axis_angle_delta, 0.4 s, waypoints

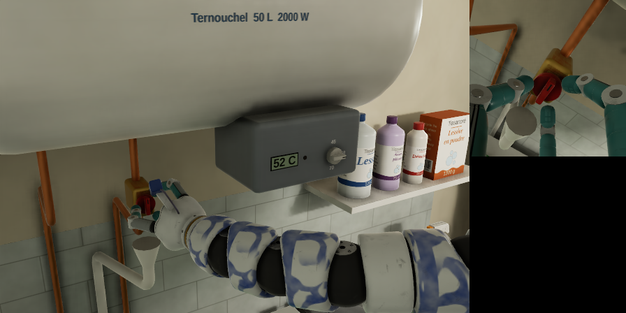R 859 535 1411, 98 18 -7, 18 -98 0, 36, tips 0 -26 147, 22 13 146, -22 13 147. Camera 150 742 1742, 84 -45 -31, -47 -88 -1

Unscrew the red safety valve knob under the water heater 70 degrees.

position: -0.1 0.0 0.0; gripper: 3.0; thumb: 0.0 0.6 0.0; index: -0.4 -0.2 0.1; middle: 0.6 -0.3 0.0
